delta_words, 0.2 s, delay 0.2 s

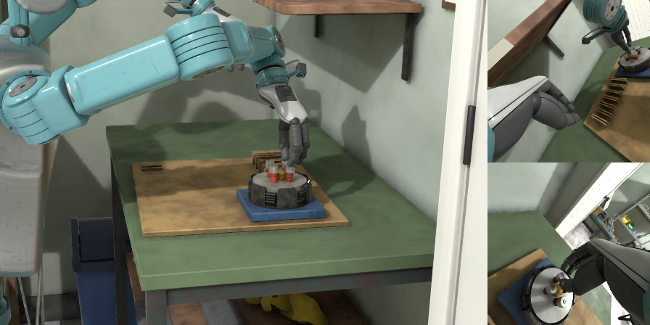R 95 441 1487, 0 100 0, 38 0 -92, 15, tips 11 32 123, 24 61 125, 6 64 126. L -15 325 1814, 17 98 -5, -95 18 27, 1, tips 16 -35 124, 16 -59 125, 7 -43 74. Base. Camera 561, 0 29 96, 100 -1 0

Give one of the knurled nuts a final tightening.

R left 22 up 2 away 12 ccw 12 open 2t503498501i500502501m500499499 L down 1 open 1t500501500i500500500m500500500 B500500500
